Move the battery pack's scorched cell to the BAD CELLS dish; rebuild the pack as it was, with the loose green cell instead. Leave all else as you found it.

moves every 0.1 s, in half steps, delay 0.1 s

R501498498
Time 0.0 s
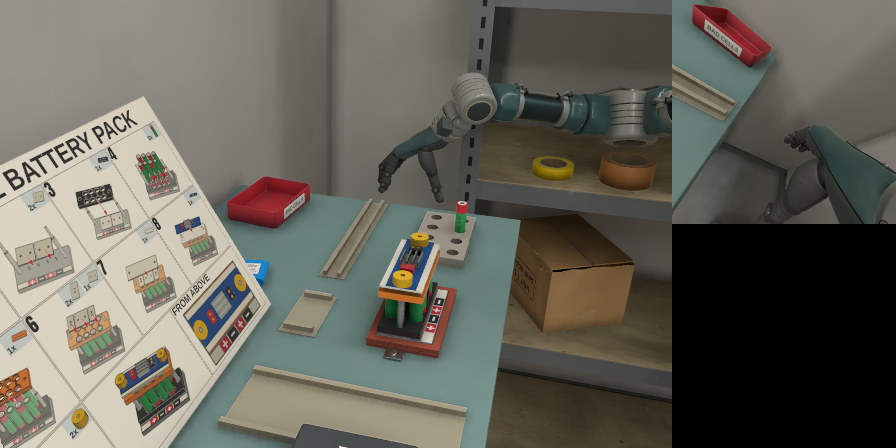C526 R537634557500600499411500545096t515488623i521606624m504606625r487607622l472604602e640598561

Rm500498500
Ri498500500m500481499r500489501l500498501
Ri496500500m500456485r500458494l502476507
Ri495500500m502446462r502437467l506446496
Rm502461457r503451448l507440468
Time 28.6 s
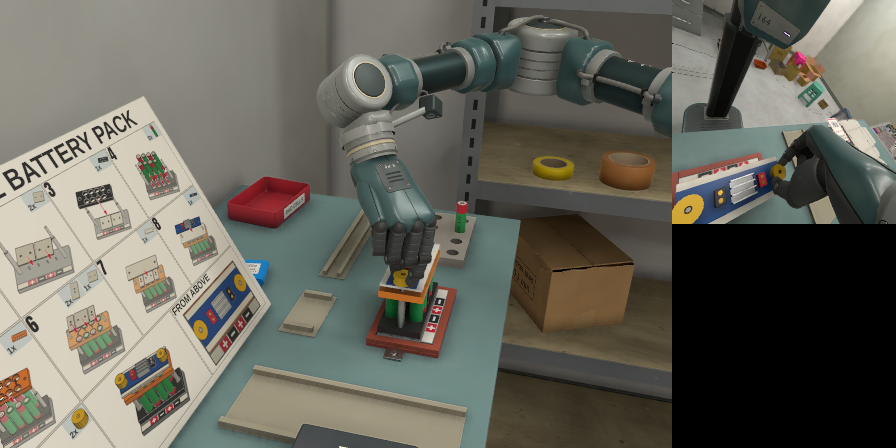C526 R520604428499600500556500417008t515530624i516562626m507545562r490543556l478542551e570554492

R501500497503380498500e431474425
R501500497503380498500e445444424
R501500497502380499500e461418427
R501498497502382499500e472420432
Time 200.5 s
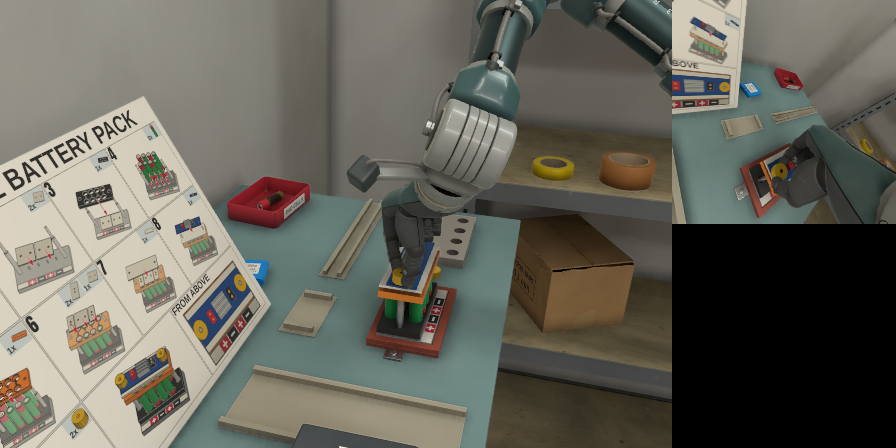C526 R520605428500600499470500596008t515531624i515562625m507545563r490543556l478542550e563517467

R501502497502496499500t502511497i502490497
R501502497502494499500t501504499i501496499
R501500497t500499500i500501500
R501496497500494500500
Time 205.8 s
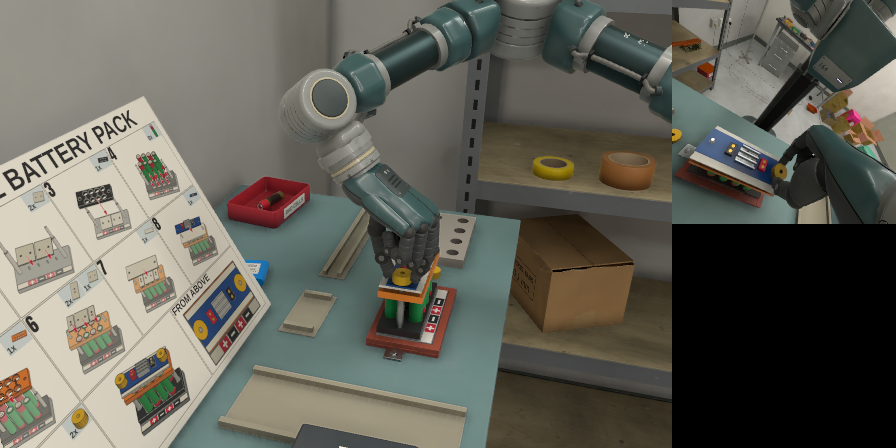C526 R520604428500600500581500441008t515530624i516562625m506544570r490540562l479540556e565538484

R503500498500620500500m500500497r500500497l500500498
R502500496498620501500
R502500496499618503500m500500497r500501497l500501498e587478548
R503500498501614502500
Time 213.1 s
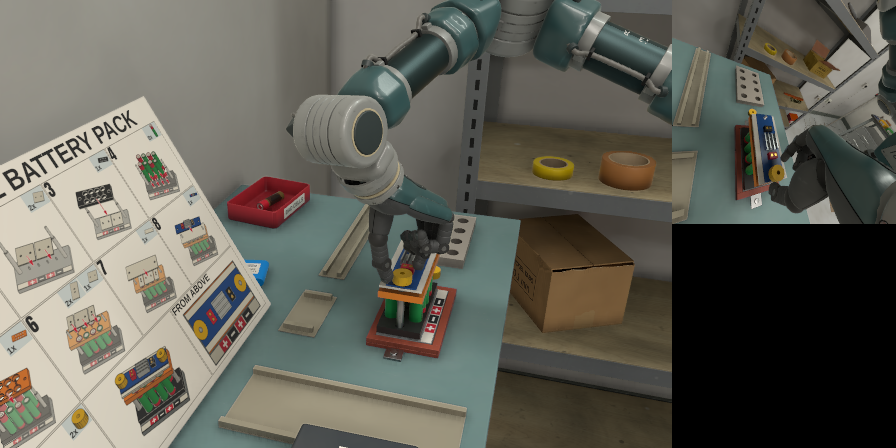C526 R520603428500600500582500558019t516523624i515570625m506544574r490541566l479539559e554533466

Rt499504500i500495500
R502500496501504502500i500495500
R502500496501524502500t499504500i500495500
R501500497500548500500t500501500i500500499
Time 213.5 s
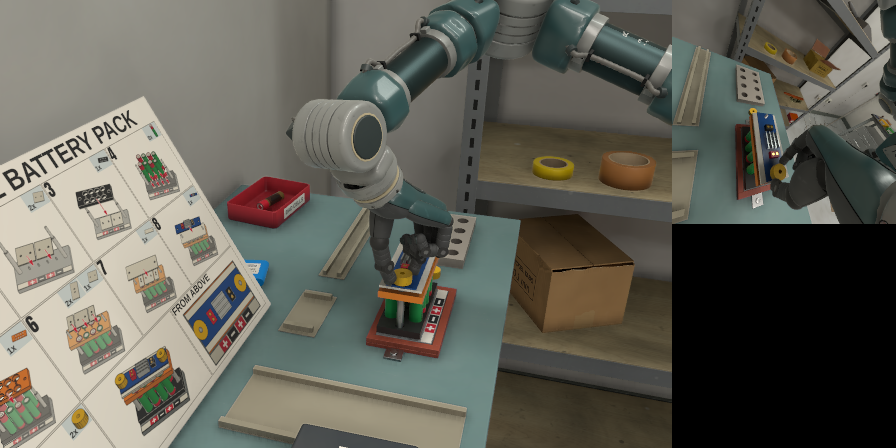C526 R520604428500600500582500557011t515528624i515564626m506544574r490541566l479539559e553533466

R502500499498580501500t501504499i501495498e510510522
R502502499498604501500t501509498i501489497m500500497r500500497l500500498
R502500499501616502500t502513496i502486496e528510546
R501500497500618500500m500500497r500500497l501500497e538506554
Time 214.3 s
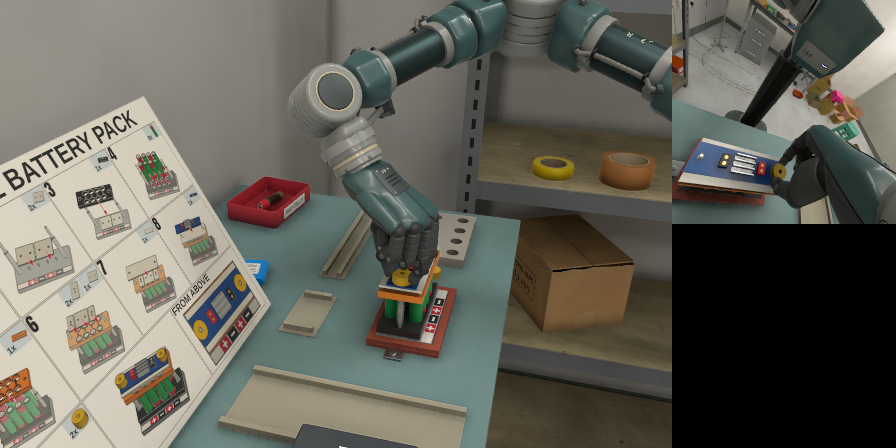C526 R520604428500600501567500426008t514530624i515562625m507544569r490541561l479540555e569539487

R503500498499620503500m500500497r500500497l500500498e591496565
R503500498501620502500
R503500498501616502500m500500497r500501498l500501498e578454527
R502500496499610503500e565430505
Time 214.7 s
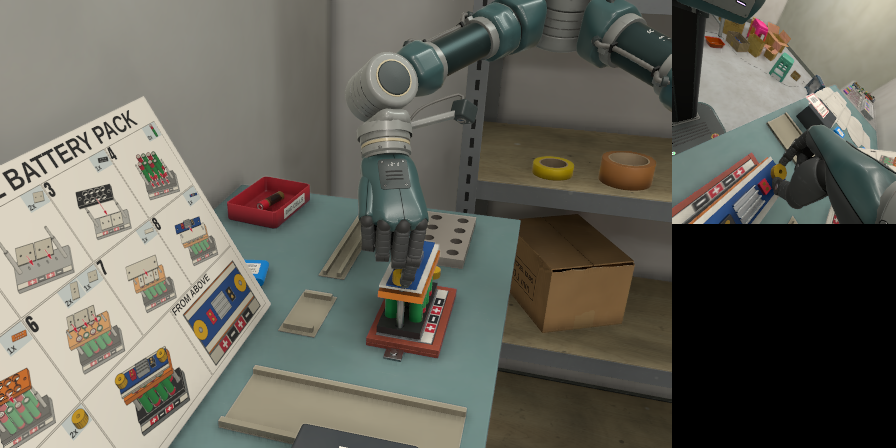C526 R520604428500600501500501400008t514530624i515562625m507544566r490540558l479540553e582537496

R502500496499586503500
R502500496499560503500m500501499r499501499l500501499
R502500496501542502500e510434467
R502500496503538501500
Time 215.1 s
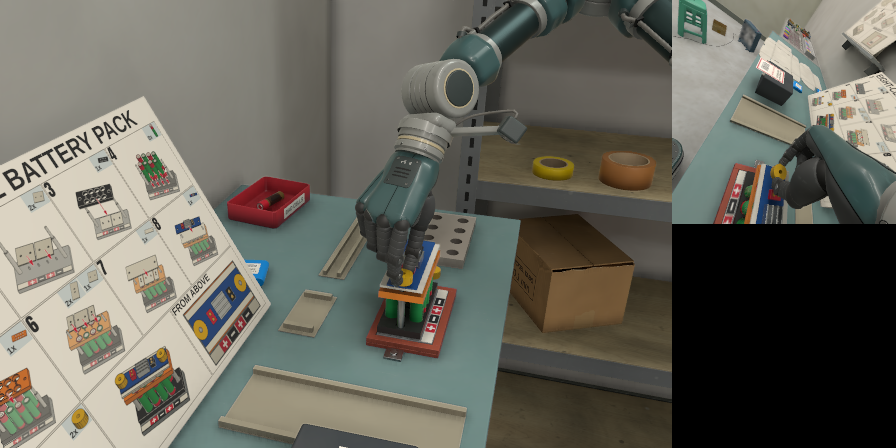C526 R520604428500600499442500419008t514530624i515562625m507544563r490541557l478541552e591524495

R502500496503538501500t503514496r500501499e499426448
R503500498502538499500e500446460
R503500498500540500500e502470477
R503500498500540500500e500484486
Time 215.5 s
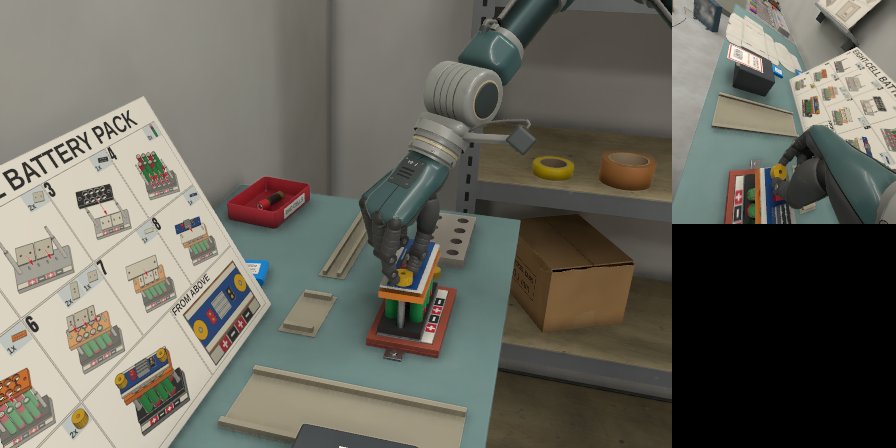C526 R520604428500600500420500440008t514530624i515562625m507545563r490543556l478541551e591508485

R503500498501540502500e501498497
R502500496500542500500e496516512
R501500497500542500500e495532525
R501500497500542500500e489540527
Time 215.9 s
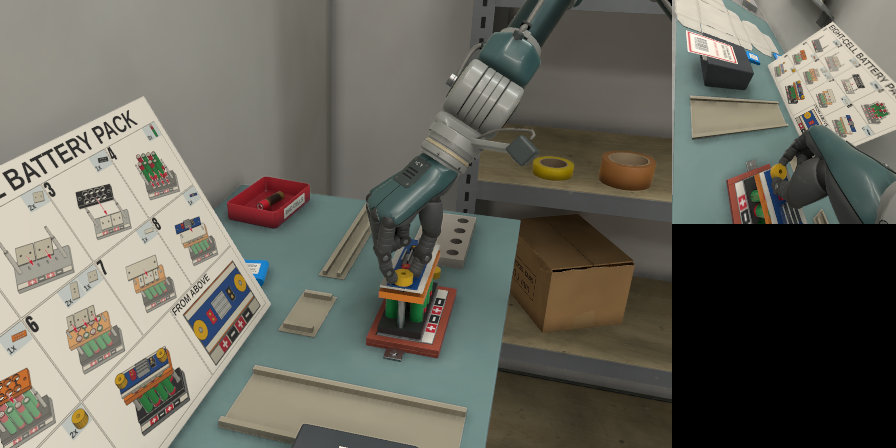C526 R520604428500600500408500461008t515530624i515562625m507545563r490543556l478541551e591509485

R501500497501562502500e474554527
R501498497501590502500e448550508
R501498497500610500500
R499498496500618500500
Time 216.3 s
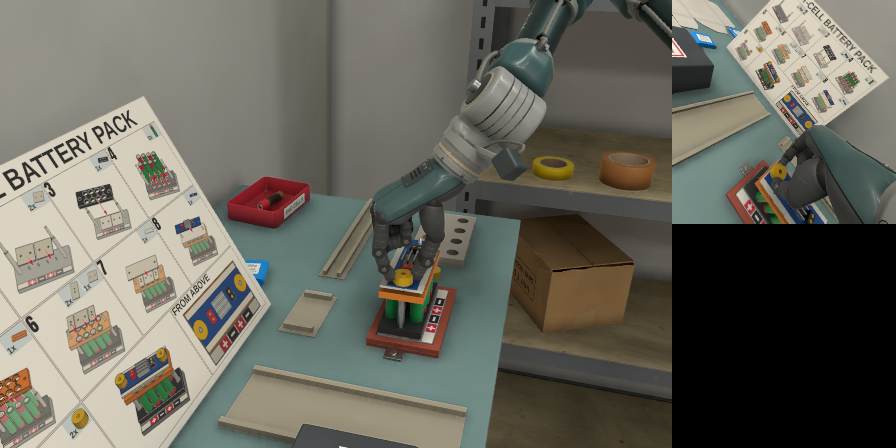C526 R520604428500600500400500503008t515530624i515562625m507545563r490543556l478541551e586518489

R499498496501620502500e413476409
R501498497503622501500
R502496496502608499500e437492419
R502498496500584500500
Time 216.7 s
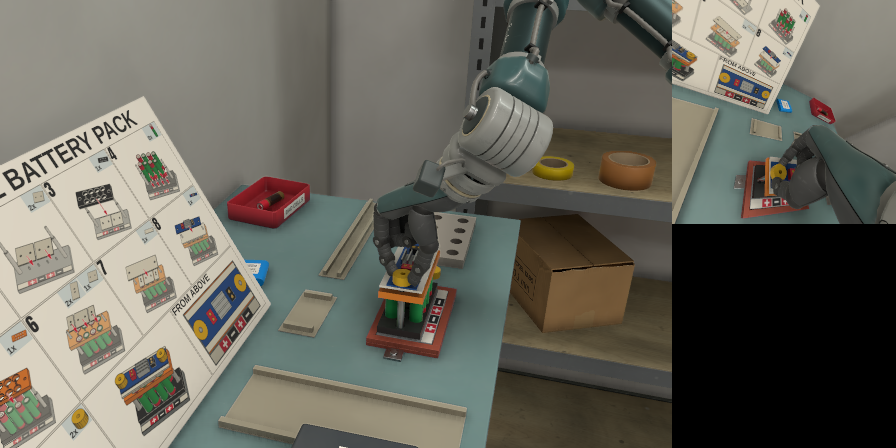C526 R520604428499600500434500575008t515530624i515562625m507545563r490543556l478541551e569515473

R502496496500552500500
hold
hold
Rt503512497i502487496
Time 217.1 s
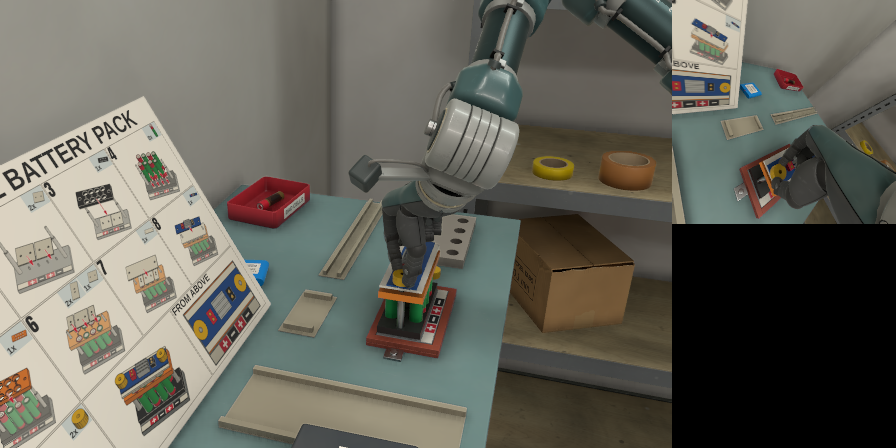C526 R520604428500600500470500595008t515531624i515562625m507545563r490543556l478541551e563515466

Rt502506499i501494499
R501498497500496500500t499500500i500500499
R501496497t500499500i500501500
R501494497500494500500t500498500i500501500
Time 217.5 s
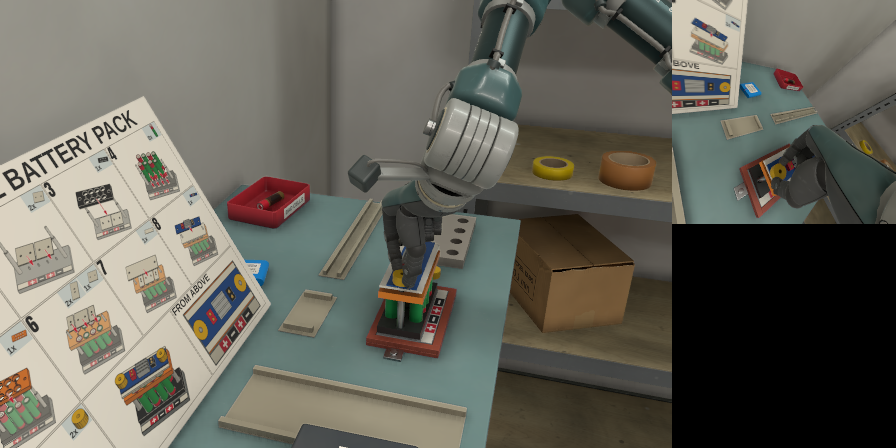C526 R520604428500600500469500595009t515530624i515563626m507545563r490543556l478541551e563515466

R501490497500476500500t500498500i500501500
R502488499500452500500t500497500i500502500
R502490499502420499500t500495500i500506500m500501503r500498503l501498502e548496554
R503496498501396497500t500495500i500506500m500499507r500498506l501498505e564506575
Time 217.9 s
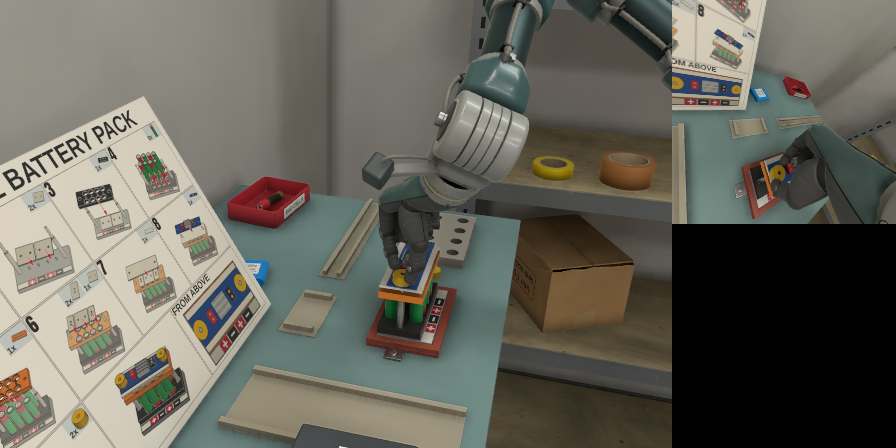C526 R520602428500600500448500585014t515527624i515566625m507545563r490542556l478541551e569514472

R503500498499384498500m500498507r500498506l500498505
R503500498500382500500m499498507r500500502e586534594
R502500499500388500500r500500502l500500502
R502500496500392500500r500500502l501500502e574528561
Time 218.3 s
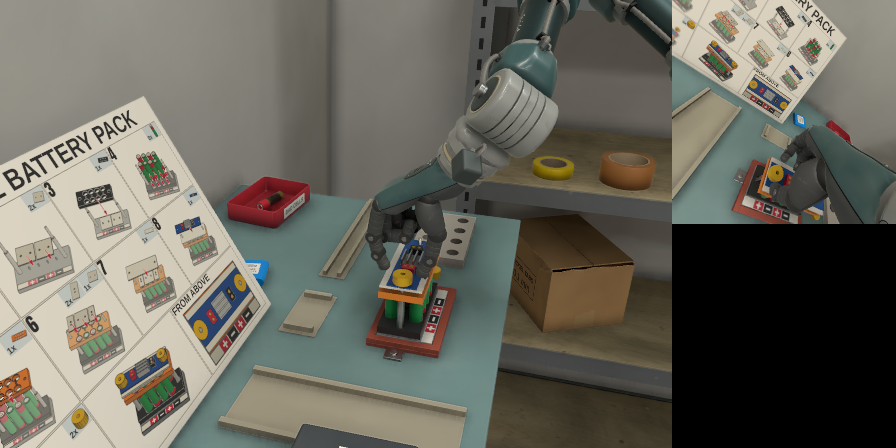C526 R520602428501600500405501532020t514523624i515571625m507543571r490540562l478539556e581518486

R501502497499406498500m500501502e557514539
R501500497498420501500r500500502l501500502
R499500496497432499500r500500502
R499500498500434500500r500500502l500500501e514552532
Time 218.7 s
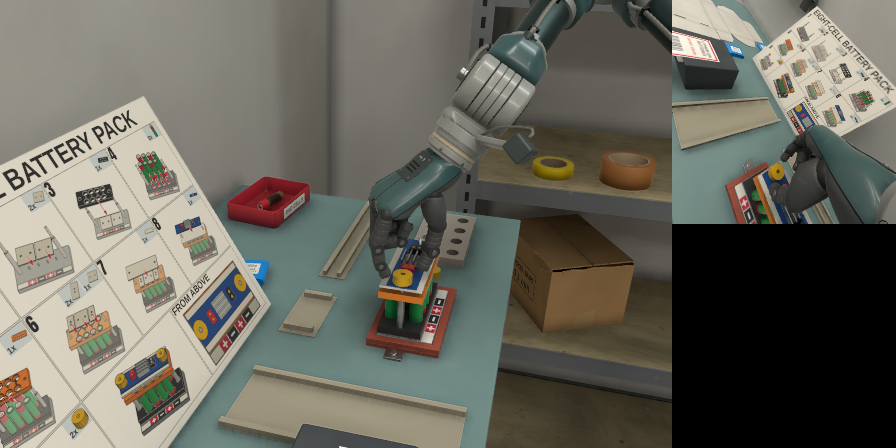C526 R520602428501600501406501466020t514523624i515571625m506544574r490540564l479539558e592521494

R499500498500432500500e506582542
R502500499500430500500e496604541
R503500498500428500500e484600527
R502500496500416500500e468604514
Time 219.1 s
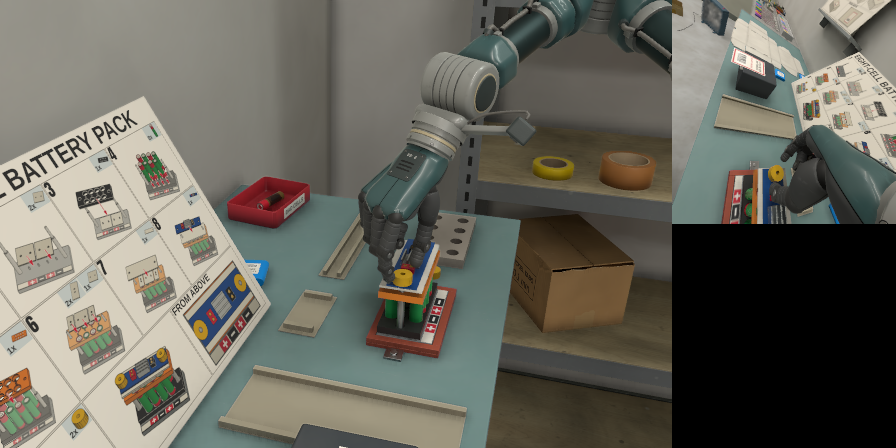C526 R520602428500600500436500423020t514523624i515571625m506544574r490540566l479539559e592540502

R501500497500400500500e450594497
R501500497499388498500
R501500497500382500500
R501498494500380500500e414518449
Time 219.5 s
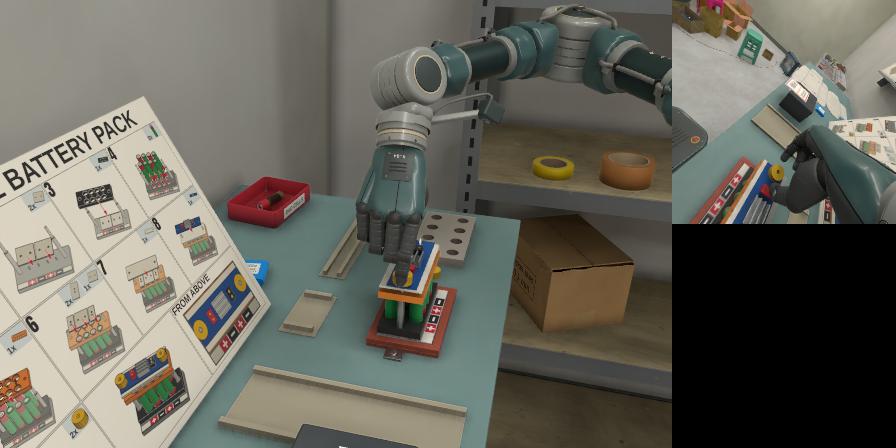C526 R520602428500600500500500400020t514523624i515571625m506544574r490540566l479539559e580554499

R502498496500380500500
R501498497502380499500e413490430
R501500497502380499500e421484428
R501498497503380501500e429468425
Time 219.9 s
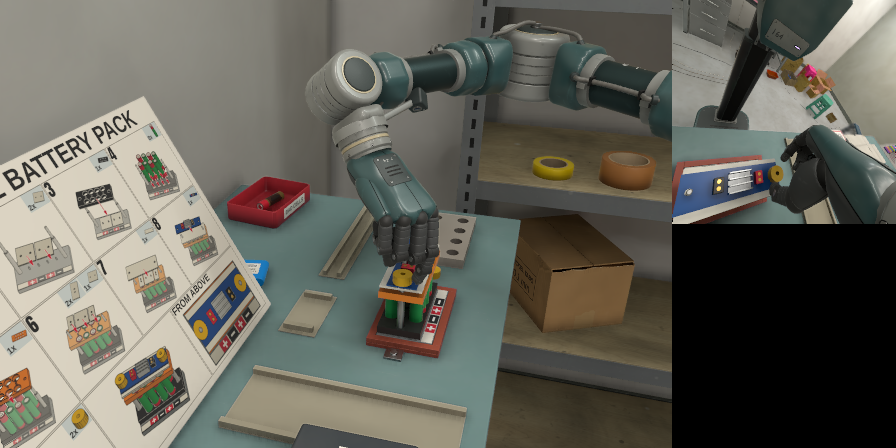C526 R520602428500600499567499425020t514523624i515571625m506544574r490540566l479539559e567555490

R501498497503380501500e443442425
R500498500504380502500e456412423
R500496500504380502500e471408428
R502498499503394501500e482438447
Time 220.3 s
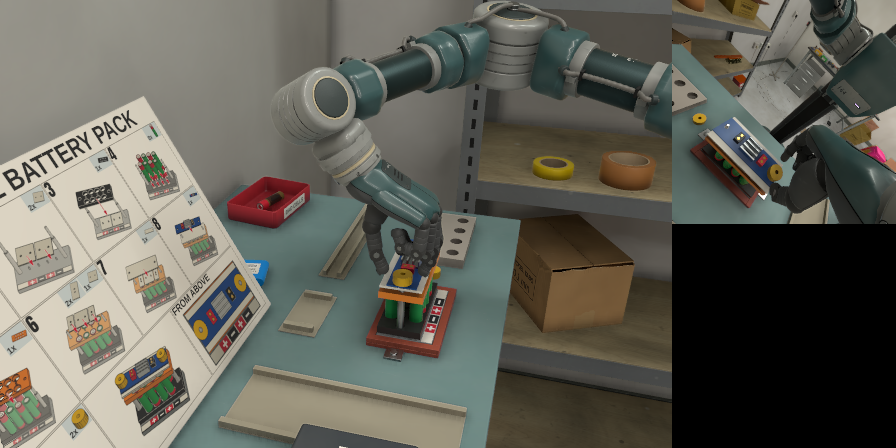C526 R520602427500600499600500499020t514523624i515571625m506544574r490540566l479539559e556544475

R502498499502418499500e490464466
R500500500502448499500
Re498490489
hold
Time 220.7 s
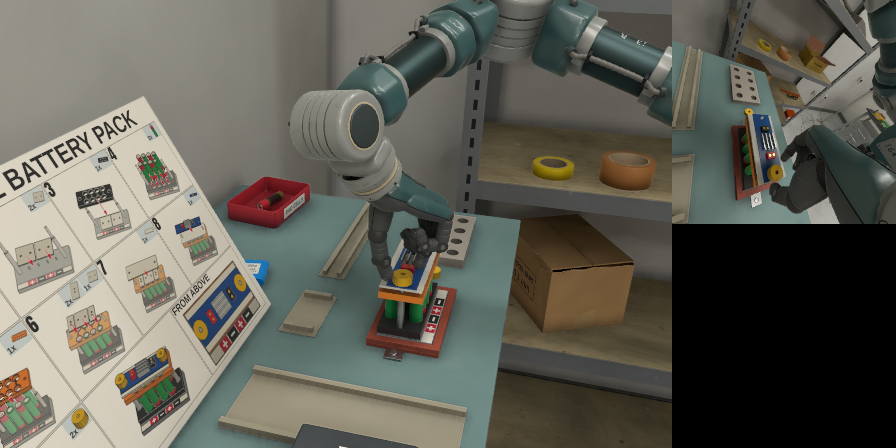C526 R520602428500600500582500557020t514523624i515571625m506544574r490540566l479539559e553535467

hold
R502498496500500500500
hold
R502500499
R502500499
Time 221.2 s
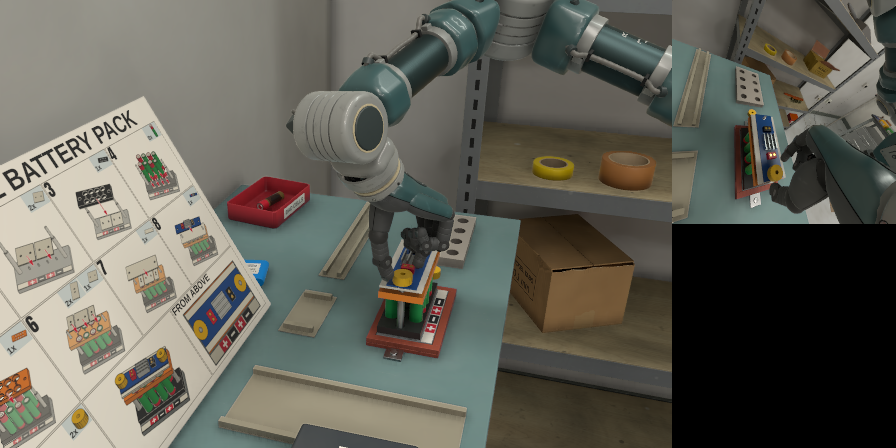C526 R520602428500600500582500558020t514523624i515571625m506544574r490540566l479539559e554534467

hold
R501500497t501503500i500497500
R501508497t501504500i500495500
R502514499t501504500i500495500
R503512498t500504500i500495500
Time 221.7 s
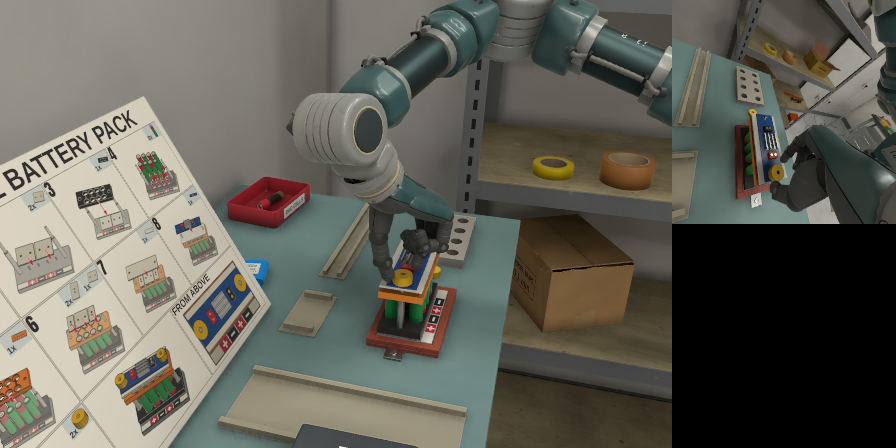C526 R520603428500600500582500558016t515526624i515568626m506544574r490540566l479539559e553535467

Rt500503500i500495500
R502500496t500503500i500495500
R501500497500506500500t500499500i500494500
R501500497500526500500t500503499i500495498
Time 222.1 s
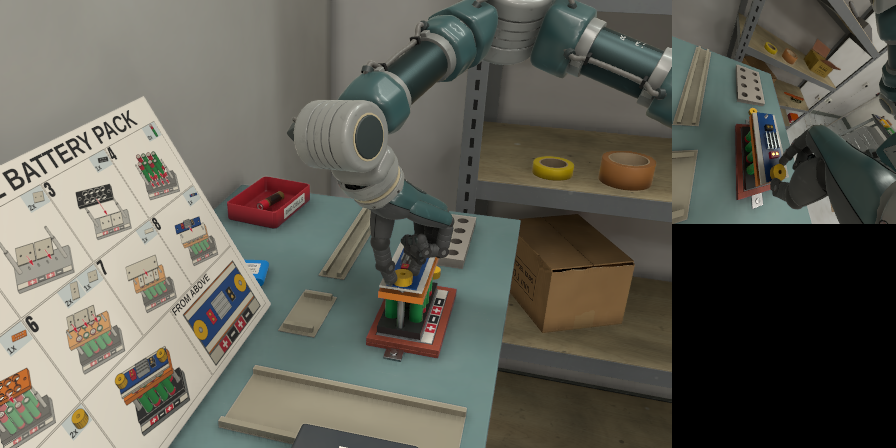C526 R520604428500600500582500557011t515528624i515563626m506544574r490540566l479539559e553536468

R501500497500552500500t500509498i501490497m500500497r500500497l500501498e503506508
R501500497501582502500t501512497i502489496l501500497
R501500497501606502500t501509498i501491497m500500497r500500497l501501497e520508534
R502500499499618503500t502509498i502490497m500500497r500500497l501501498
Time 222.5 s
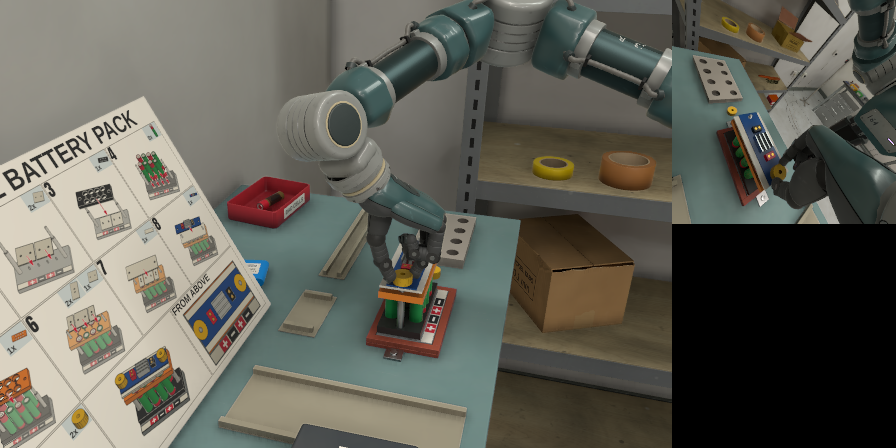C526 R520604428500600501598500519008t515530624i515562625m506544572r490540563l479539557e554537469

R502500499498620501500t502510498i502489497m500500497r500500497l500500498e543504558
R502500499498618501500t502511497i502488496m500500497r500500497l500500498
R501500497500618500500t502513497i501486496m500500497r500500497l500500498
R502500499501620502500m500500497l500501498
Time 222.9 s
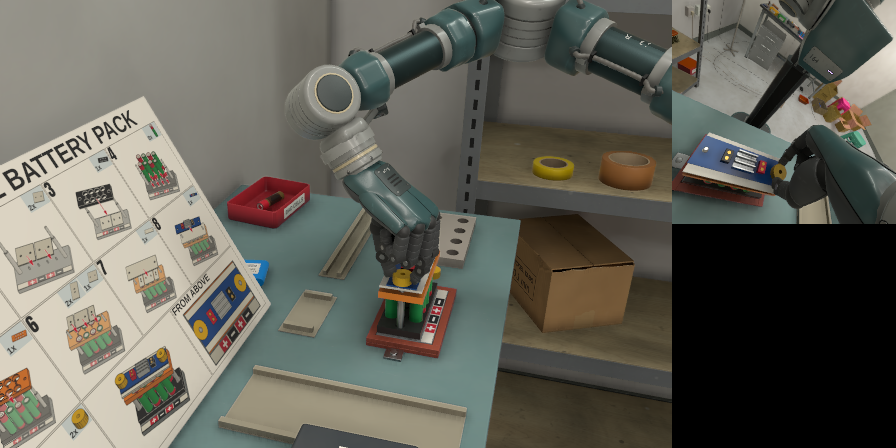C526 R520604428500600500580500440008t514530624i516562625m506544568r490540560l479540554e562538480

R502502499501620502500t503513496m500500497r500501498l500501498
R503502498499620503500m500500497r500501498l500501498e590506567
R503502498499618503500
R503500498499614503500
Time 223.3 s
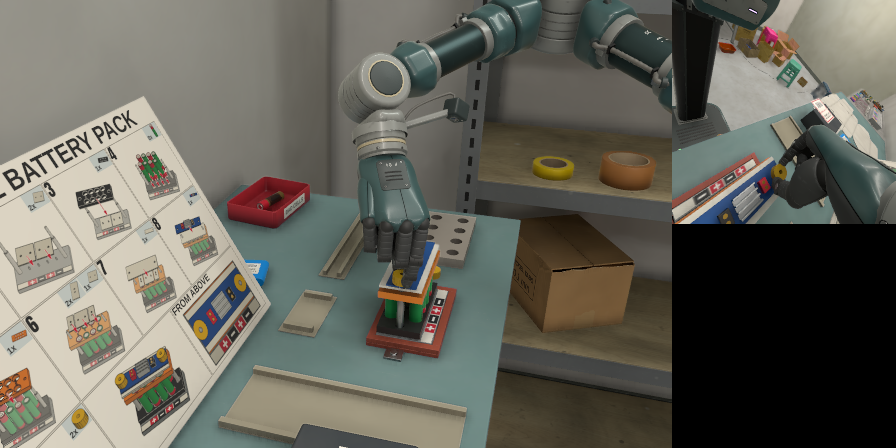C526 R520604428500600500508500400008t514530624i515562626m506544564r490541557l478541552e578538494

R503502498501606502500m500501499r499501499l500501499e563440508
R502500496501586502500
R502500496501562502500
R502502496501548502500i502486495r500502499e511428466
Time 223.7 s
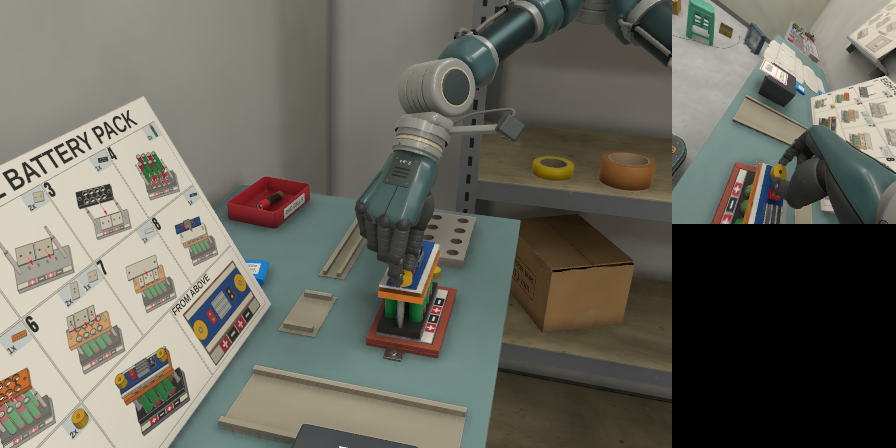C526 R520604428500600500440500420009t514530624i515562626m506545563r490542556l478542551e592525496

R503502498501544502500
R503500498503544501500e498412439
R503500498502544499500e497436449
R503500498502544499500e498462468
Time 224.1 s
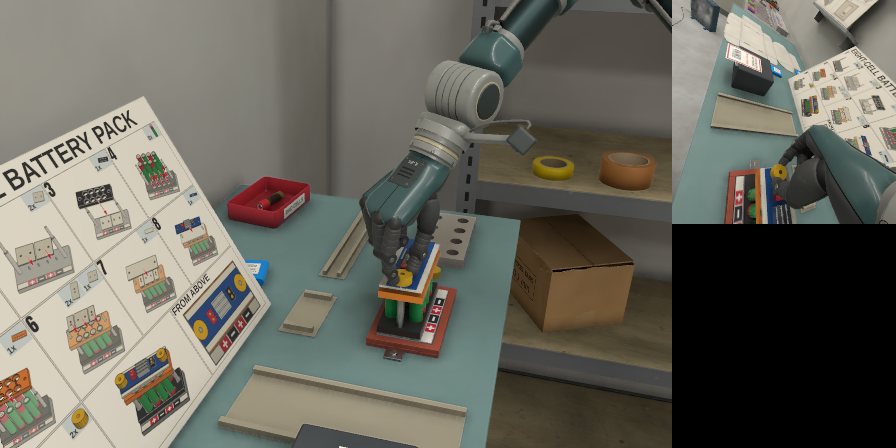C526 R520604428500600500419500441009t515530624i515562625m506545563r490543555l478542551e592509485

R503500498500542500500e499490491
R503500498500542500500e498514511
R501500497500542500500e495532525
R501500497501542502500e490540528
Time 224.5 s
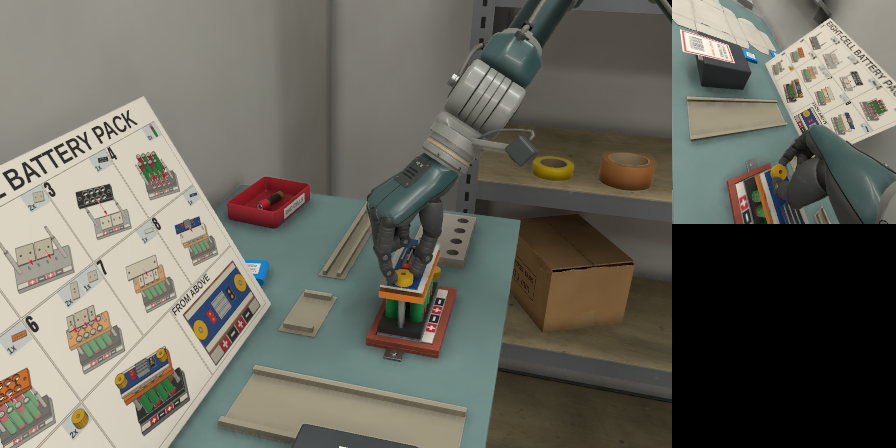C526 R520604428500600500407500463008t515531624i515562625m506545563r490543555l478542551e592509485

R501500497501560502500e476552528
R501500497500586500500e452552510
R501498497500608500500
R501498497501618502500
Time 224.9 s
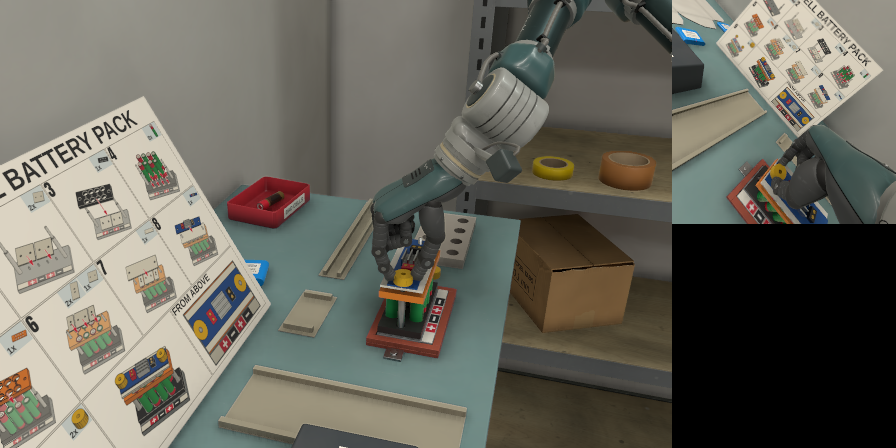C526 R520604428501600499402501520008t515530624i515562625m506545563r490543555l478542551e583518487

R501498497501620502500e413478412
R501498497501620502500
R501496497500608500500e435492421
R502498496500586500500
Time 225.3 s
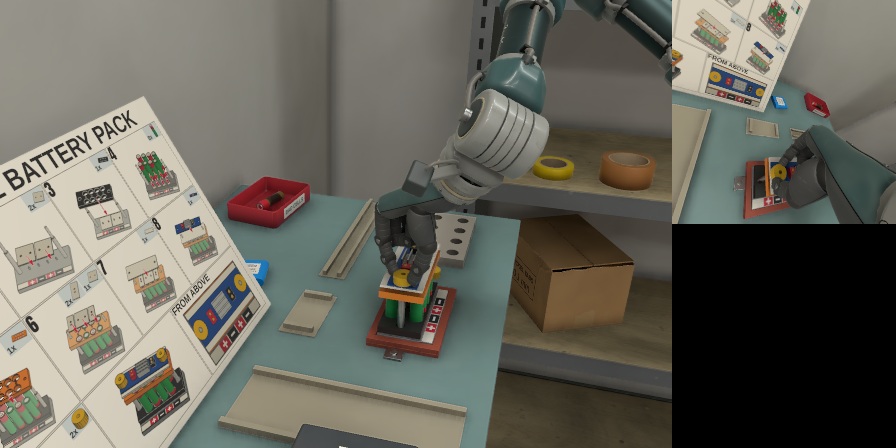C526 R520604428500600500447500585008t515530624i515562625m506545563r490543555l478542551e567515470

R502498496500556500500
R503498498500528500500
hold
R501498497
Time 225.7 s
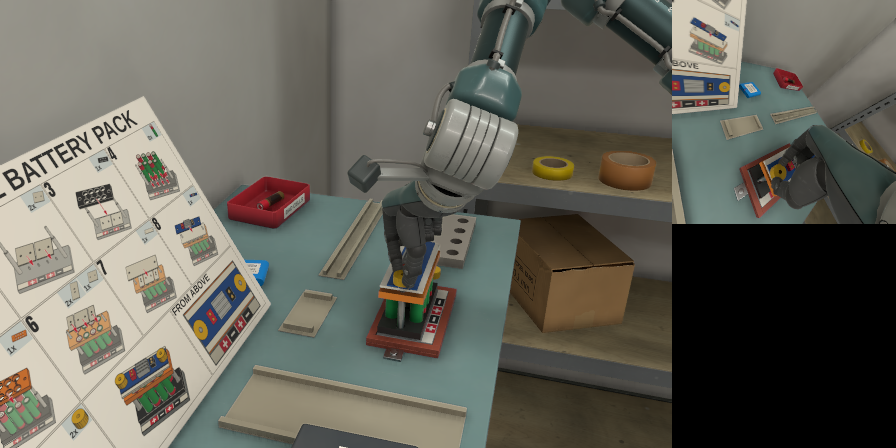C526 R520604428500600500470500596009t515530624i515562625m506545563r490543555l478542551e563516466

hold
Rt502510498i502490497
R501498497500496500500t501503499i501496499
R501498497500494500500t500499500i500501500
R501496497t500499500
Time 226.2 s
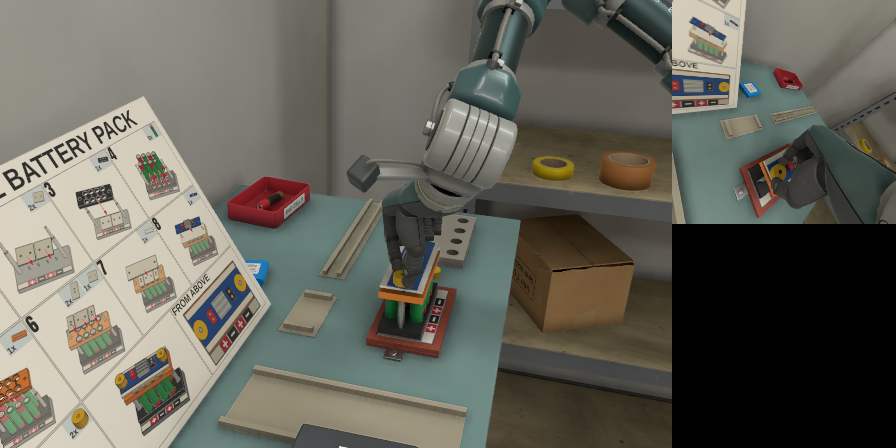C526 R520604428500600500470500595009t515530624i516562625m506545563r490543555l478542551e563516466

R501494497500494500500t500499500i499502500
R502490499502476499500t500498500
R503486498502452499500t500494500i500506500m500500502r500499501l500499501
R502490499500420500500t500495500i500506500m500501504r500499502l501497503e548496554
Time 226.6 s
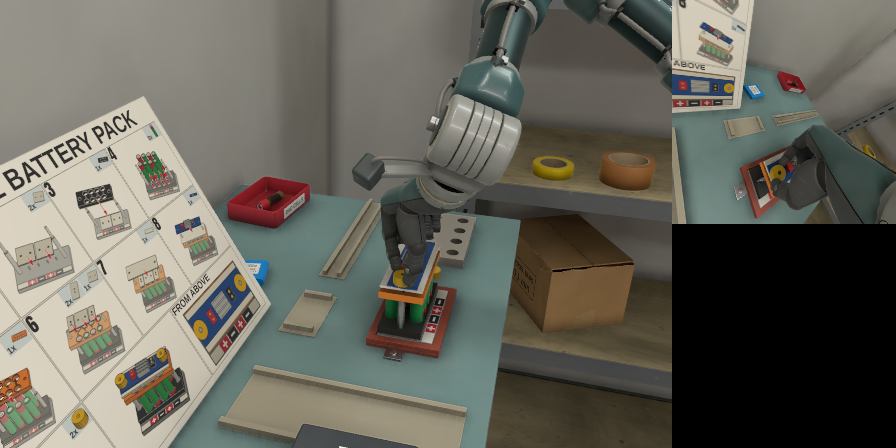C526 R520603428500600500462500593012t515528624i515565626m506545563r490543555l478542551e565515467

R502496499500396500500i500505500m500499505r500498506l500499504e565506577
R502500499500384500500m500498507r500499504l501498504
R502500496500382500500r500499506l501499505e586534594
R502502496499386498500m500499504r500499505
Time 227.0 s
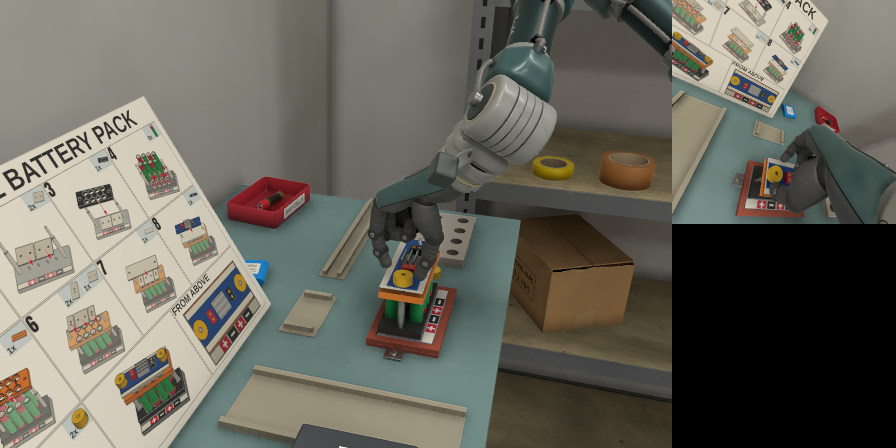C526 R520602428500600500409500541019t515523624i515571626m507544570r490541561l478539555e581518486

R502500496500392500500m500500502r500499503l500501503e577528562
R501500497500406500500m500500502r500500502l500500502e559514538
R501500497500420500500r500500501
R501500497499430498500
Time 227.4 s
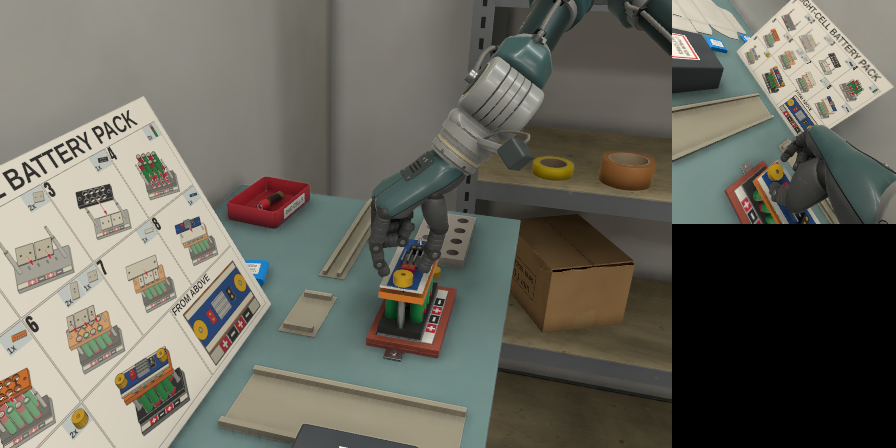C526 R520602428500600501404501472019t515523624i515571626m507543573r490540565l479539559e592521494

R499500498497434499500e515552533
R501500497498432501500e506586542
R502502499500430500500e496604541
R502500499500428500500e484602527
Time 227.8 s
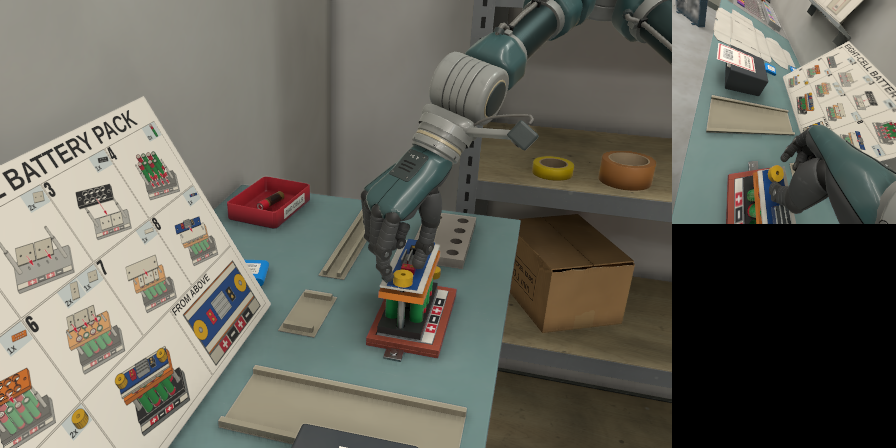C526 R520602428500600500423500436019t515523624i515571626m507543574r490540566l479539560e594530499

R502500496500416500500e468604514
R502500496500400500500e450594497
R501500497500388500500
R501498497500382500500
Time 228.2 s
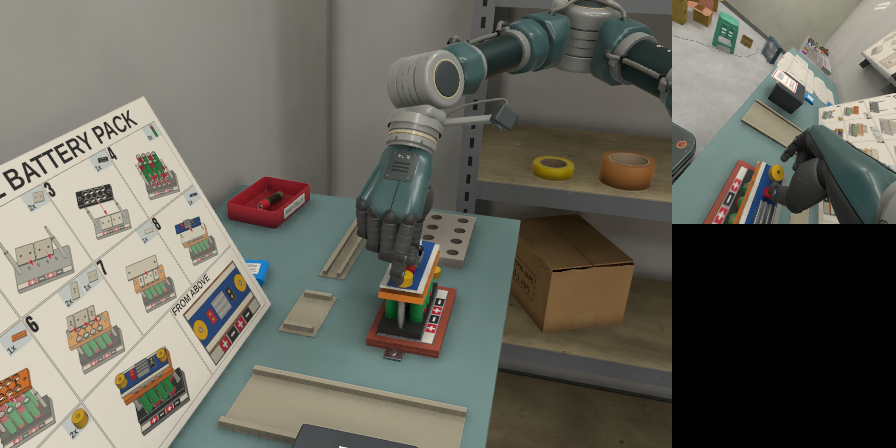C526 R520602428500600500471500404019t515523624i515571626m507543574r490540566l479539560e588550502

R502498496500380500500e414518449
R502498496502380499500
R501500497502380499500e413488430
R501500497502380499500
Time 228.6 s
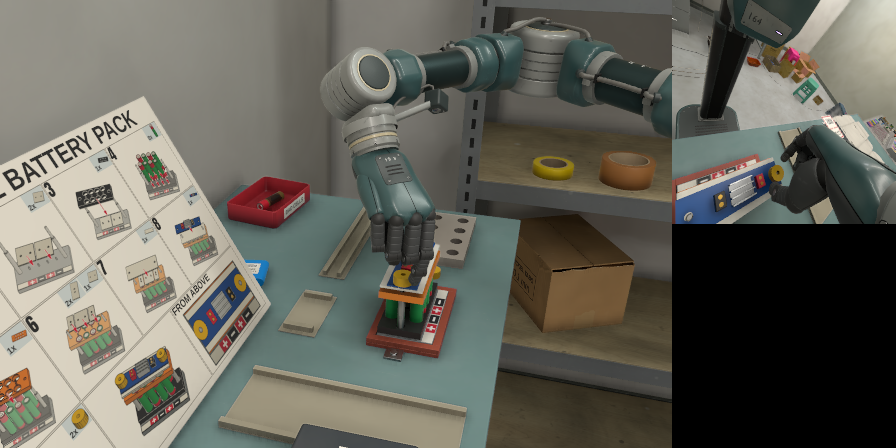C526 R520602428500600499550500413019t515523624i515571626m507543574r490540566l479539560e571555493

R499498498503380501500e434468429
R501498497503380501500e444442427
R499496498503380501500e459408424
R502498499503380501500e471408428
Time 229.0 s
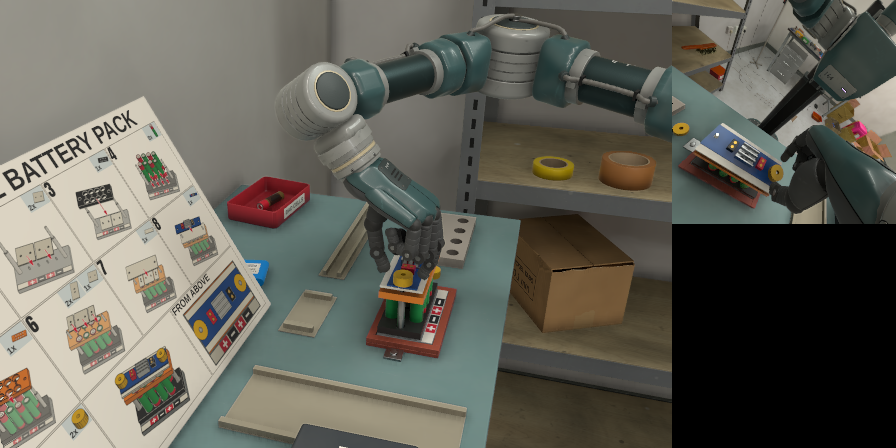C526 R520602428500600499598500479019t515523624i515571626m507543574r490540566l479539560e558549479

R501498502503396501500e483438449
R502498499502418499500e491464468
R500500500502448499500
hold
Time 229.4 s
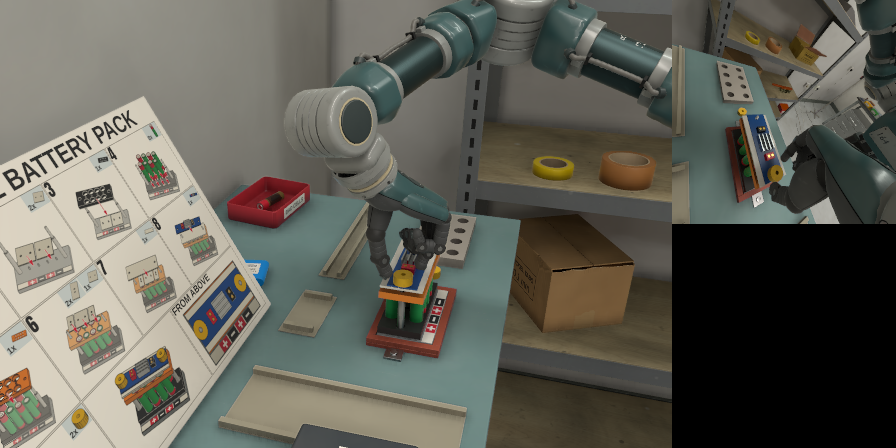C526 R520602428500600500585500553019t515523624i515571626m507543574r490540566l479539560e554535468

R501498497
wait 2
R501500497i500498500
R501508497t500504501i500494500e501496497
R502514496i500494500e498502497
